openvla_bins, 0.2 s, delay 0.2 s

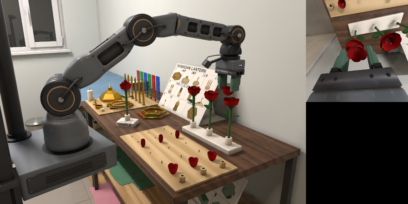R 286 -58 937, 3 96 28, -52 -23 83, 49. Base. Camera 476, -2 -96 -28

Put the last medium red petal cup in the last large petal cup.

129 128 128 128 128 128 120 128 128 128
